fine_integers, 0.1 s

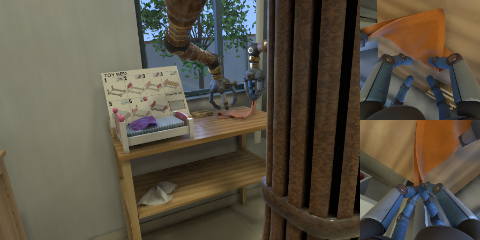R 776 -451 847, 0 0 -100, 99 -17 0, 0, tips 0 -5 176, 12 -1 180, 0 12 178, -12 1 178. L 801 -259 826, 11 -32 -94, -89 38 -24, 63, tips 0 41 179, 41 0 179, 0 -41 179, -41 0 179. Base. Camera -446 514 1144, 90 -34 -26, -37 -92 -8
77551,-45146,84684,-23972,-20259,55,0,0,-548,17590,1237,-134,17978,-28,1213,17830,-1173,103,17759,80072,-25858,82632,16263,-25447,5172,6251,0,4107,17881,4089,-23,17912,-6,-4104,17881,-4079,-10,17878,0,0,0

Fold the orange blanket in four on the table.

77564,-45161,84667,-23984,-20266,72,0,0,933,16587,-1872,-4,15826,-47,-1513,15956,1474,12,15917,80132,-25740,81880,16263,-25447,5169,6246,0,4108,17876,4100,-22,17907,4,-4046,17861,-4060,35,17925,5,-1,-2
